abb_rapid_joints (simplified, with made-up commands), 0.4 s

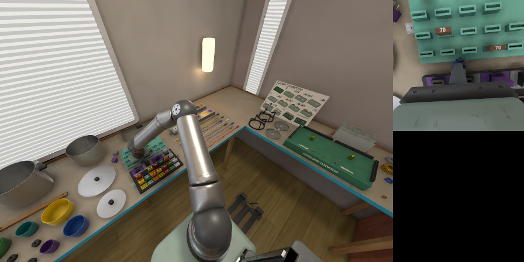R joints 29 60 48 103 -81 40 65, 610 51 25, 26 0 -97, -1 -100 0, 0. Torso joints 536. Base. Camera -4 97 772, 56 -47 -68, -65 -76 0
MoveAbsJ [29.3,60.5,48.2,103.2,-80.6,39.6,65.3], v10, fine, tool0;
g_MoveTo 0.0;
Set_torso [535.6];
Set_base [0.0,0.0,0.0];

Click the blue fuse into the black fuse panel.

MoveAbsJ [30.5,61.2,48.7,103.1,-81.5,39.8,64.8], v20, fine, tool0;
g_MoveTo 0.3;
Set_torso [536.5];
